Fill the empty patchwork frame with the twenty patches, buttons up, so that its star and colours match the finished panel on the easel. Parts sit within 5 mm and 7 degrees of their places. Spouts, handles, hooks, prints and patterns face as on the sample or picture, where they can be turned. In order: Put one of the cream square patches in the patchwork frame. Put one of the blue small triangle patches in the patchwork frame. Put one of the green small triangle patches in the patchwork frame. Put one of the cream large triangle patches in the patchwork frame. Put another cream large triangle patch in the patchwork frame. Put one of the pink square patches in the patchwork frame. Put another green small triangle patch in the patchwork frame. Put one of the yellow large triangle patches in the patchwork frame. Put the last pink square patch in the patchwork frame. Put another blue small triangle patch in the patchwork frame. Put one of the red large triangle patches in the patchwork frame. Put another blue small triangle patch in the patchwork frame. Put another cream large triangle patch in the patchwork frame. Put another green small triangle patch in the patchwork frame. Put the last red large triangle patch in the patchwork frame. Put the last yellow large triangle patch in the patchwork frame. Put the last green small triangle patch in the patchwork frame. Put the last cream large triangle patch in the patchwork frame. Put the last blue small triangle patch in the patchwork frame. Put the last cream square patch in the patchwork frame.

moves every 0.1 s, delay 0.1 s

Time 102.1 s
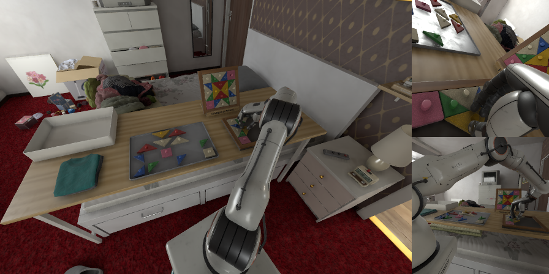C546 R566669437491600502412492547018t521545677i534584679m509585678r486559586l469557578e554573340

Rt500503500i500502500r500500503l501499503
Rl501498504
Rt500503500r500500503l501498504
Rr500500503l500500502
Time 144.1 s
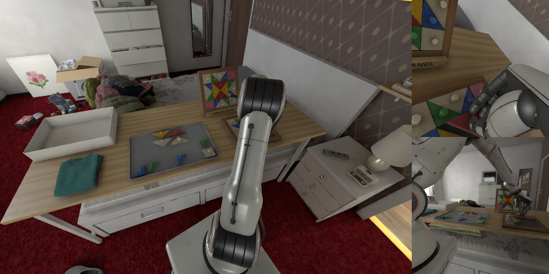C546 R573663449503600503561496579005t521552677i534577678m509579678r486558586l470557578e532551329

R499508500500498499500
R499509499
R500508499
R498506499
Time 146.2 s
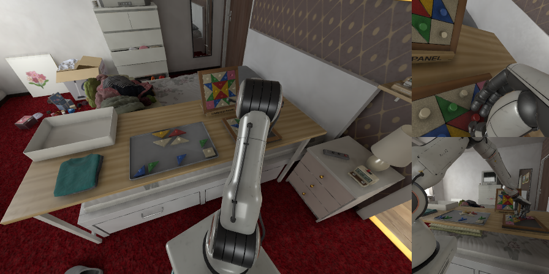C546 R571669450504600503559496580017t521547676i534585678m509585678r486557593l470556583e531553332

Rt500498500i500502499m500503500
R500496498
R499491498i500502500
R498485497
R494480496
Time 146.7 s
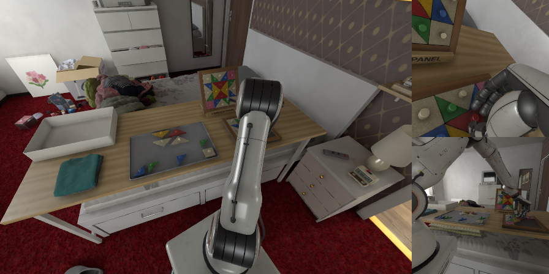C546 R571666449504600503559495580021t521545676i534588678m509588678r486557594l470556584e531551330

R487480491
R480482486
R471489479
R464494474
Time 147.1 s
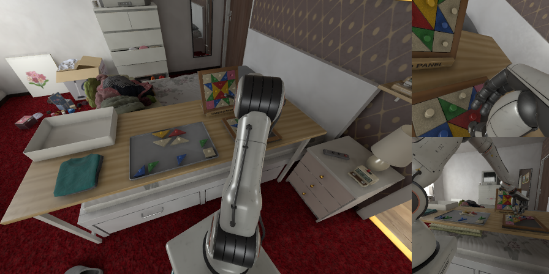C546 R564659445504600503559495580021t521545676i534588678m509588678r486557594l470556584e527545323

R459498471
R457499470
R456500470499499501500
R455500469
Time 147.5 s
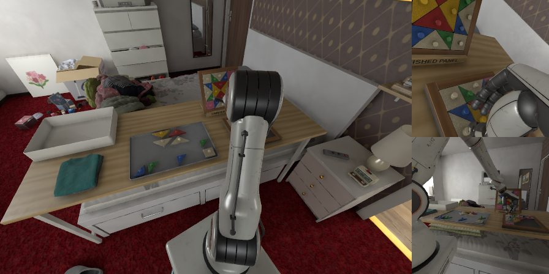C546 R546658433504600504559494580021t521545676i534588678m509588678r486557594l470556584e520539313

R456500469
R456500469
R457500470499499501500
R456501470
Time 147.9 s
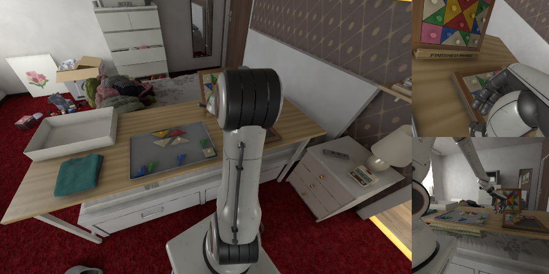C546 R527658421504600504559494581021t521545676i534588678m509588678r486557594l470556584e514534303

R455501470
R456500470
R456500470
R456501470
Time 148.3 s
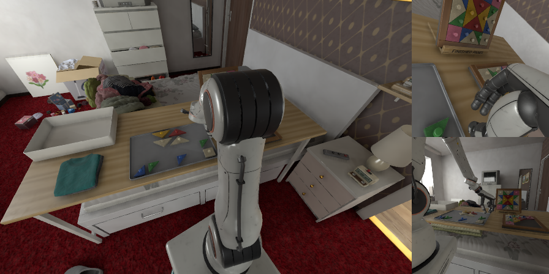C546 R507658408504600504558494581021t521545676i534588678m509588678r486557594l470556584e511532295

R456501470499499501500
R456501469
R456503469
R457506471498499501500
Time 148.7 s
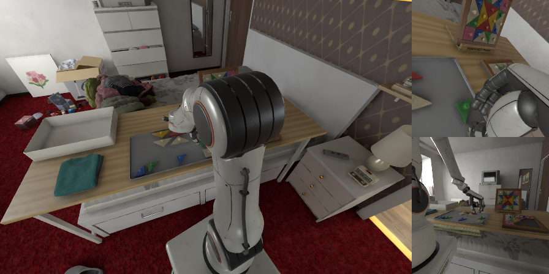C546 R488658396504600505558493581021t521545676i534588678m509588678r486557594l470556584e508531290

R459509472
R463510474
R469509479
R477508485499499502500
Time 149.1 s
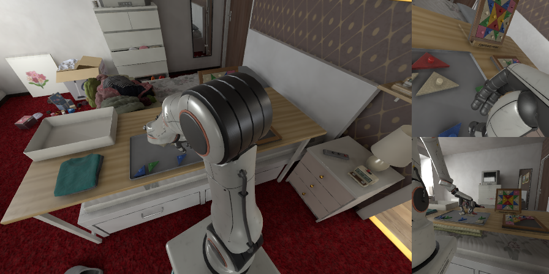C546 R471661384504600505557494582021t521545676i534588678m509588678r486557594l470556584e503532291

R486506491
R495504495
R499501499
hold
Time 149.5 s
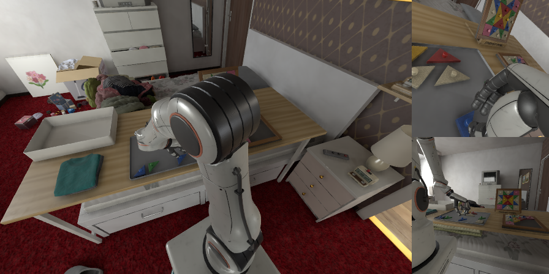C546 R465664381503600504556495582021t521545676i534588678m509588678r486557594l470556584e502532291

hold
hold
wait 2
R501500500
R502500500
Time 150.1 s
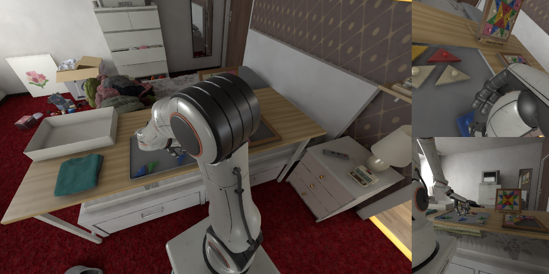C546 R465664381502600504556495582021t521545676i534588678m509588678r486557594l470556584e502532291

hold
hold
hold
R500501499
R499503499
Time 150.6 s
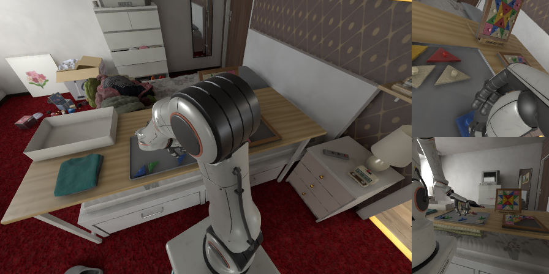C546 R466664381502600504556496582021t521545676i534588678m509588678r486557594l470556584e502532291

R499506498
R499508498
R500509499
R500509499t500502500i500498500m500498500
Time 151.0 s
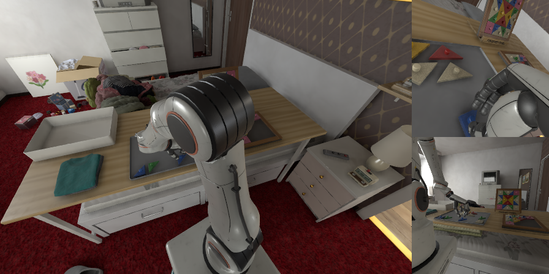C546 R465668380502600504556495582021t521545676i534588678m509588678r486557594l470556584e500533293

R500508499t501503500m500499500r500500499
R500506500t501506499i499497499m500498499r500500496l500500497
R501504500t500501500i500499500m500499500r501500500l500499501
R501502500t500499500r500500501
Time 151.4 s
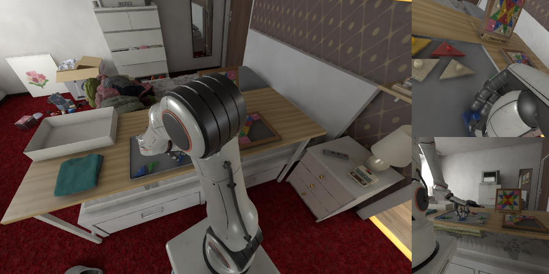C546 R465671380502600504556496582015t522550676i533585678m509587677r486557592l469556583e498534295

hold
Rt500500501i500498500m500498500
Rt500503501i500495500m500496500
Ri500495500m500496500
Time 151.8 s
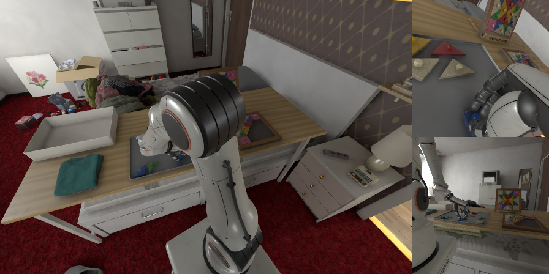C546 R465671380502600504556496582013t522550677i534584678m509585678r486557594l469555585e498534295

Rt500505500i500494500m500496500
Rt500506500i500494500m500495501
Rt500506499i500499499m500495500
Rt500503499i499498499m500500499
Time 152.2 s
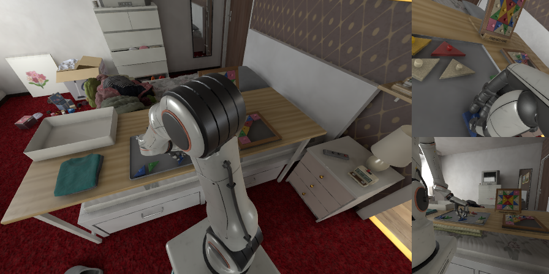C546 R465671380502600504556496582006t522553678i534579679m509580679r486557594l469555585e498534295

Rt500506498i499497499m500499498r500500498l501501498
Rt500508497i499495499m500498498r500500496l501501496
Rm500496499r500500496
Rr500500496l501501496
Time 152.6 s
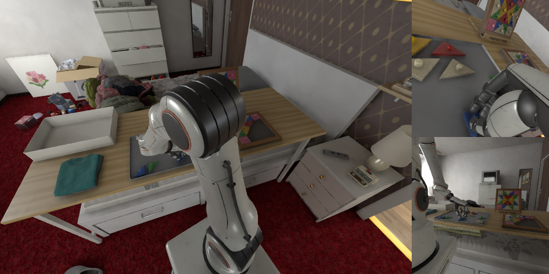C546 R465671380502600504556496582005t521554677i534578678m509581678r486557590l470556582e498534295

Rr500500496l501501496
hold
Rt501507498r500501496l500501497
R501496500t501506499r500501496l500501497
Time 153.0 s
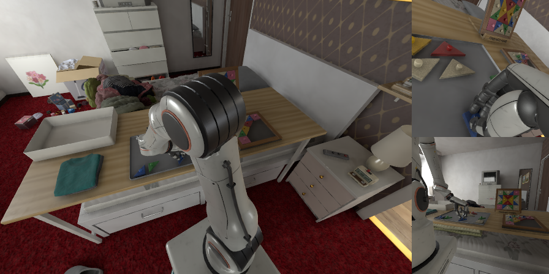C546 R465671380502600504556496582005t521553677i534578678m509580678r486557586l470557577e498534295

R501490500m500498499
R503480500i499497499r500502499
R506473501t501506498l501500501
R514472505
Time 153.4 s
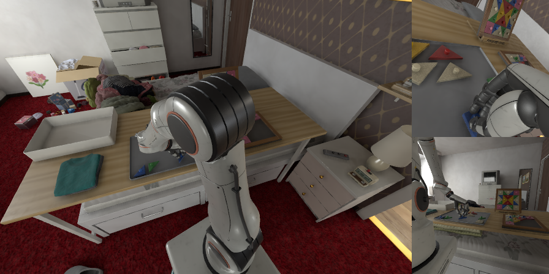C546 R466663381502600504556495582005t521553677i534578678m509581678r486559583l470558575e502532290

R522477508t501505498r499500501
R533486512l500499501
R542493515
R547497516r500500501
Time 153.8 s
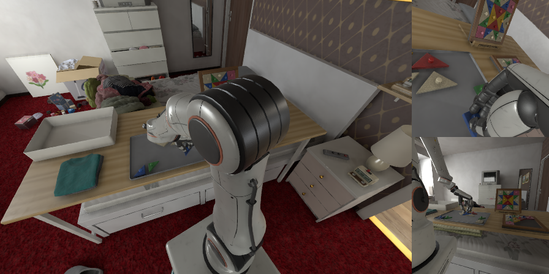C546 R479656386502600503556496583005t522553677i534578678m509580678r485559585l469557577e510530285

R548498517l501500501
R550500518
R550500518
R550500518
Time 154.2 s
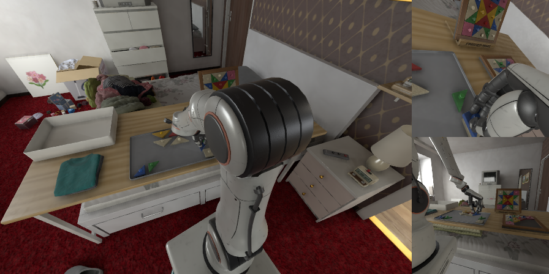C546 R501656393501600503556497583005t522553677i534578678m509580678r486559585l469557578e514530284

R549499517
R549500517
R549500518
R549499518
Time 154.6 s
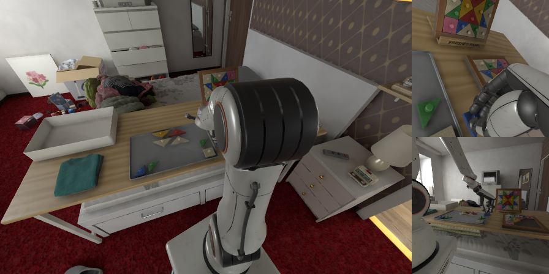C546 R522656401501600503556497583005t522553677i534578678m509580678r486559585l469557578e516530287

R549499518
R549500517
R549500518
R550501518
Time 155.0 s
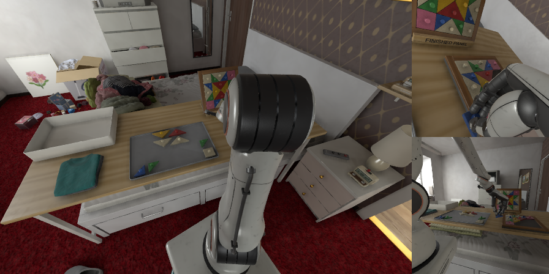C546 R544657408501600503556497583005t522553677i534578678m509580678r486559585l469557578e519531294

R549503518
R547505517
R543507515
R535507512
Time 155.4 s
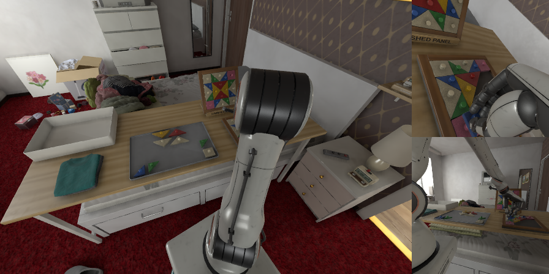C546 R564659415501600503556497583005t522553677i534578678m509580678r486559585l469557578e525535303

R526506509
R515504506
R507502503
hold
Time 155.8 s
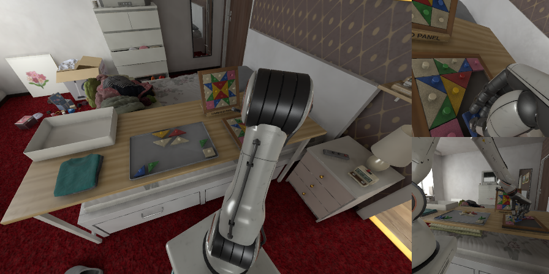C546 R572662418502600503556496582005t522553677i534578678m509580678r486559585l469557578e529537307

hold
hold
hold
hold
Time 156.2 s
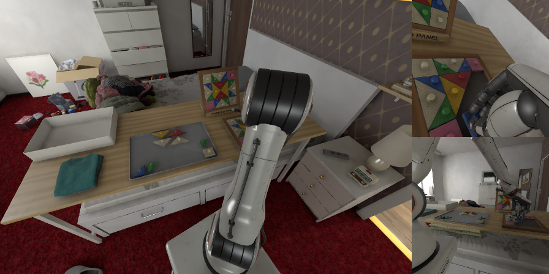C546 R572662418502600504556496582005t522553677i534578678m509580678r486559585l469557578e529537307

hold
R499499499
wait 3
R499502499500501499500
R499505499500502499500
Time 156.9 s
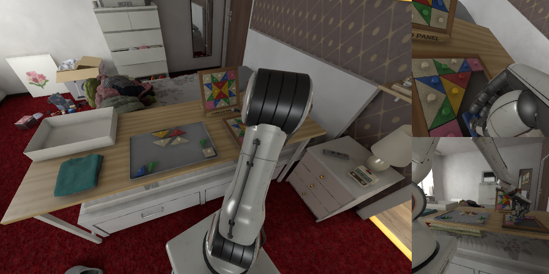C546 R571662418503600504557495582005t522553677i534578678m509580678r486559585l469557578e528537307

R499507499501502500500
R500508499
R500509499500501499500
R499508499
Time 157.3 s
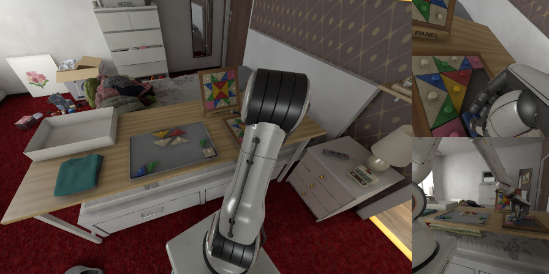C546 R571666418503600504559495581005t522553677i534578678m509580678r486559585l469557578e529538309

R499506499
R499504499
R498503499
R497502499t500504499i500498499
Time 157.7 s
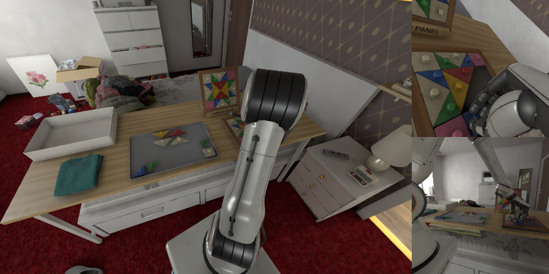C546 R571669418504600504559495581005t522553677i534578678m509580678r486559585l469557578e529538311

R498501499t500501500i500499500m500499500
R499502499t500499500i500501500m500501500
Rt500498500i500502500m500502500
Rt500497500i500502500m500502500
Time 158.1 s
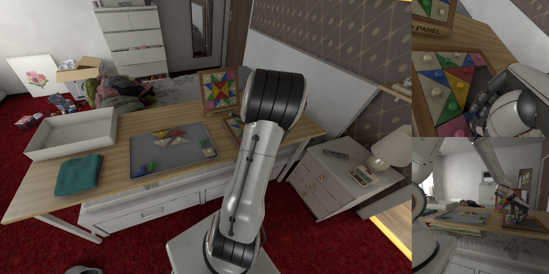C546 R570669418504600504559495581007t521552677i534579678m509582678r486559585l469557578e529538311

Rt500496500i500503500m500503500
R499500499t500494500i500505500m500505500
R499499499t500493501
R500497499i500502500m500501500
